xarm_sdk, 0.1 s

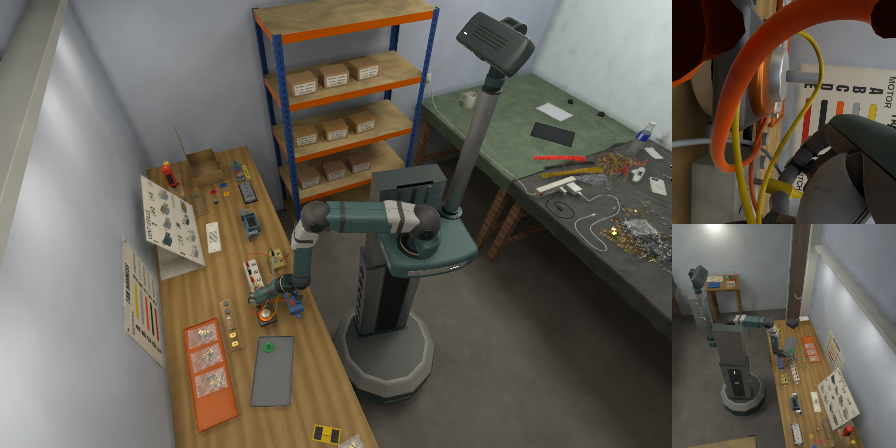R -57 -603 53, -59 -52 -62, 54 -82 17, 1, tips 18 35 106, 19 56 108, 6 45 62. Base. Camera 738 -422 1311, -65 13 -75, 20 98 0
arm.set_servo_cartesian([-57.4, -603.2, 52.6, 164.8, 50.3, 21.7])
arm.set_gripper_position(10)
arm.move_thumb(17.8, 34.6, 106.2)
arm.move_index(18.9, 56.4, 107.9)
arm.move_middle(6.4, 45.1, 62.3)
base.move(0.0, 0.0, 0.0)

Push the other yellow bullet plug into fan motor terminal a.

arm.set_servo_cartesian([-57.4, -603.1, 51.9, 164.9, 50.4, 21.7])
arm.set_gripper_position(0)
arm.move_thumb(18.9, 46.6, 100.2)
arm.move_index(20.9, 44.4, 101.9)
arm.move_middle(6.3, 45.1, 62.2)
base.move(0.1, 0.0, 0.0)
